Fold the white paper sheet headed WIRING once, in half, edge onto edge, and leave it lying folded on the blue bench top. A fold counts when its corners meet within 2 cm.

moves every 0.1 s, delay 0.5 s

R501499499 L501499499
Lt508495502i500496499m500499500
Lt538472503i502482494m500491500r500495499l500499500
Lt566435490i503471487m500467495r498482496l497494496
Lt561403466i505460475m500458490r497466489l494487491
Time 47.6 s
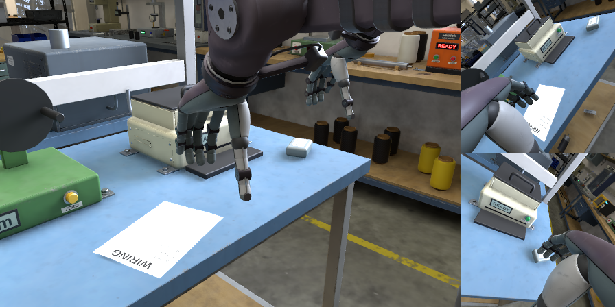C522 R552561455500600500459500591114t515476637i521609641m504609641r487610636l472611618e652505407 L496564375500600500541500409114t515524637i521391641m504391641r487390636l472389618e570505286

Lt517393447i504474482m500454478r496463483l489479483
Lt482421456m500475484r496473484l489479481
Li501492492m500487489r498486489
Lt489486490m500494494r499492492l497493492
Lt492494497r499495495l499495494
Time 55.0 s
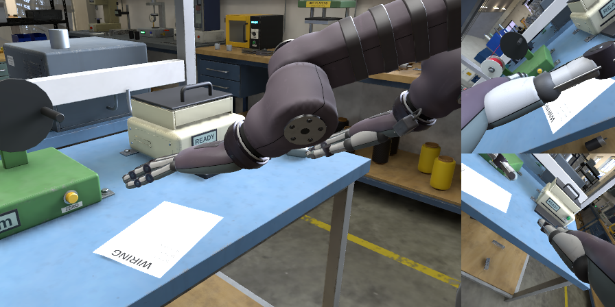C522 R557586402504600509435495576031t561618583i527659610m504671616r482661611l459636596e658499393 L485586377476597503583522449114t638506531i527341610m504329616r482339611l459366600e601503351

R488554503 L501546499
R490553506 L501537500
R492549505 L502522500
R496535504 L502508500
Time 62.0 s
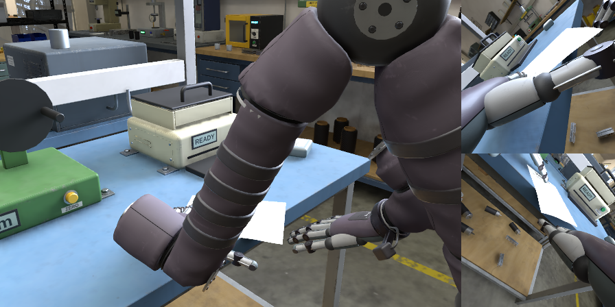C522 R550626394504599510431495572031t561618583i527659610m504671616r482661611l459636596e627508397 L477623397494596527485526405114t638506531i526339608m503327613r482339611l459366599e528507334

L504501513
L503501505499504501500
hold
hold
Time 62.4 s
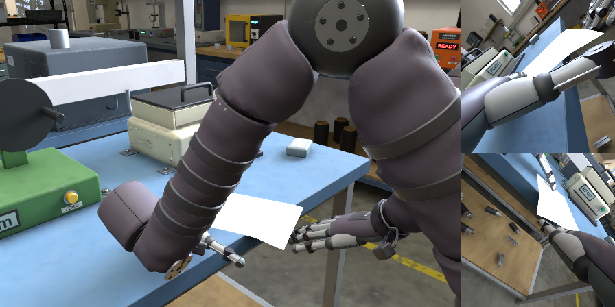C522 R550626394504599510431495572031t561618583i527659610m504671616r482661611l459636596e627508397 L478623407501596528461526412114t638506531i526339608m503327614r482339611l459366599e524511343

hold
R504497502 L500494499
R506495504500501500500 L499488501
R506495504 L493489507500500500500
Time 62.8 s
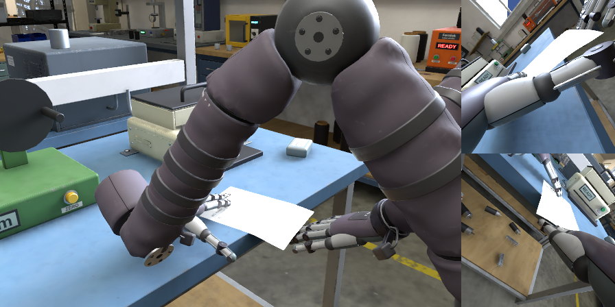C522 R550626394504599510431495572031t561618583i527659610m504671616r482661611l459636596e627508397 L480623412505596527449526418114t638506531i526339608m503327613r482339611l459366599e522514348

L487494515503501499500
L484501517504501498500
R501497500 L485505515504501498500
R501488500 L491510509
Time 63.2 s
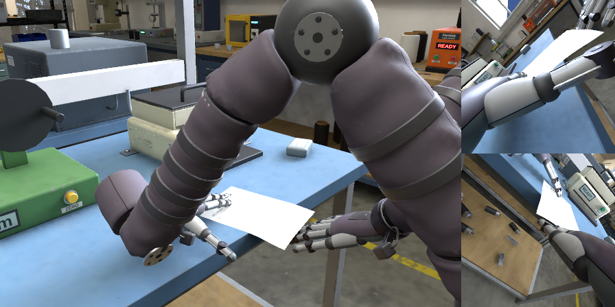C522 R551625394504599510431495572031t561618583i527659610m504671616r482661611l459636596e627507397 L480623413506596527449526418114t638506531i526339608m503327614r482339611l459365599e522514348

R500476500 L497514505
R499467501 L500512501
R498463502
R495461503
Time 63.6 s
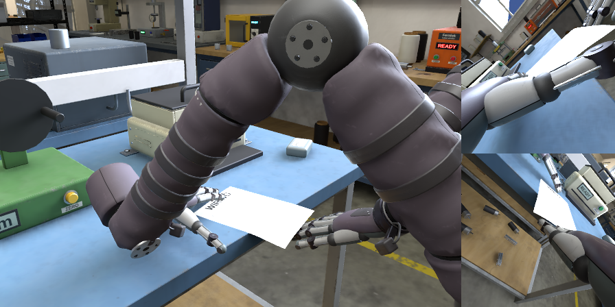C522 R552624395504599510431495573031t561618583i527659610m504671616r482661611l459636596e629507397 L475621417507595529448529419114t638506531i527341610m504329616r482339611l459365598e521516351

R492460506
R487460509
R482461512
R477467515501500501500
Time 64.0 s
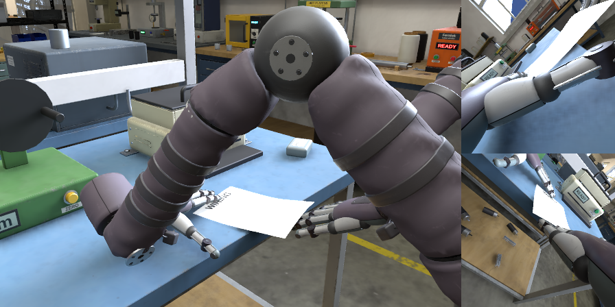C522 R551617395504599510432495573031t561618583i527659610m504671616r482661611l459636596e633505397 L474624419508594532449531420114t638506531i527339608m504328615r482339611l459365598e517520354

R473474518502500502500e493503501
R469485521505500505500
R466496523507500509500
R465509523510500512500
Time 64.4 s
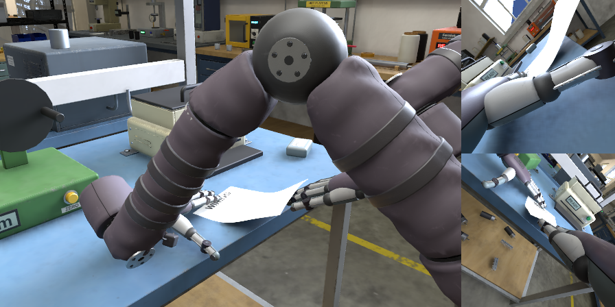C522 R548604397504599510432495573031t561618583i527659610m504671616r482661611l459636596e639503397 L474624419509594532449532420114t638506531i527338607m504328614r482339611l459365598e517521354

R466519523511499513500
R468527522512499514500
R471533521511499514500
R476535517510499513500
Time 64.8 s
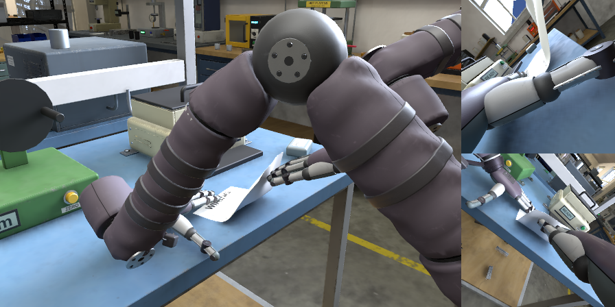C522 R538596404501599513432491572031t561618583i527659610m504671616r482661611l459636596e638504397 L474625419509594533449532420114t638506531i527338607m504328614r482339611l459365598e517521354

R481536513509499511500
R487533508507499509500
R492529505505499506500
R497519503503500504500
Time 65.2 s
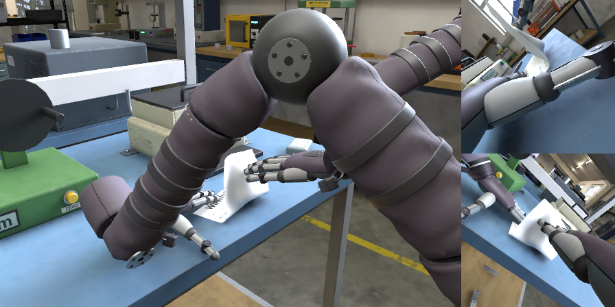C522 R526602412487596525434473570031t561618583i527659610m504671616r482661611l459636596e629507396 L474625419509594533449532420114t638506531i527338607m504328614r482339611l459365598e517521354

R499510501
hold
hold
hold
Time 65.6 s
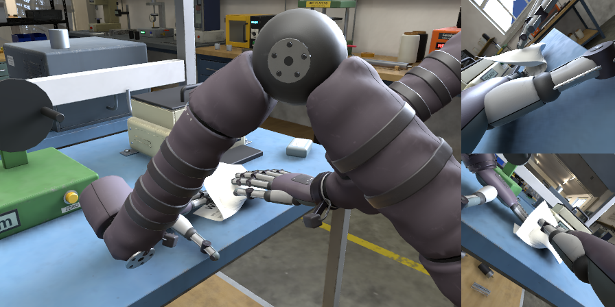C522 R519614417476591533437459566032t561618583i527659610m504671616r482661611l459636596e617512394 L474625419509594532449532420114t638506531i527338607m504328614r482339611l459365598e517521354

R509487494498500498500
R518474488496500495500
R529464480493500492500
R537464475491500489500
